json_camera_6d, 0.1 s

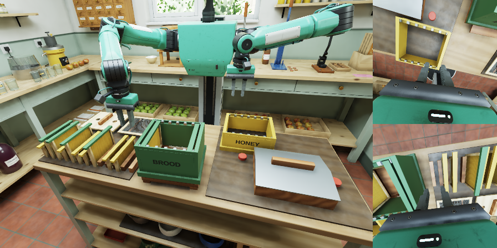R -233 -3 732, 3 85 52, -97 -9 21, 30. L 230 -138 830, 4 85 52, -98 -7 19, 30. Camera 587, -4 -85 -52
{"right": {"position": [-0.233, -0.003, 0.732], "rotation": [-0.229, 0.515, -0.826, -0.973, -0.091, 0.213], "gripper": 0.030}, "left": {"position": [0.230, -0.138, 0.830], "rotation": [-0.200, 0.518, -0.832, -0.979, -0.071, 0.191], "gripper": 0.030}}

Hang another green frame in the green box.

{"right": {"position": [-0.281, 0.001, 0.750], "rotation": [-0.246, 0.514, -0.822, -0.969, -0.100, 0.228], "gripper": 0.030}, "left": {"position": [0.230, -0.138, 0.830], "rotation": [-0.200, 0.518, -0.832, -0.979, -0.071, 0.191], "gripper": 0.030}}
